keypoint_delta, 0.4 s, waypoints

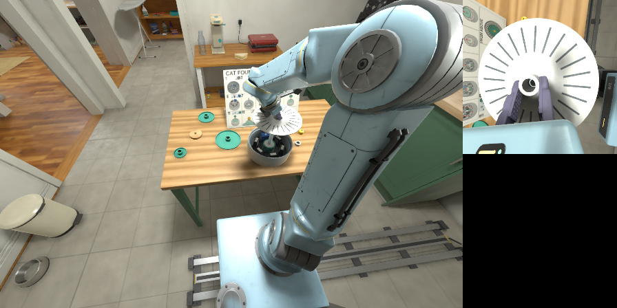R 189 399 491, 54 82 22, 38 0 -93, 27. Base. Camera 1490, 0 80 60, 100 0 0

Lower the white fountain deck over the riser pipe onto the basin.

R500596500503500492497501507
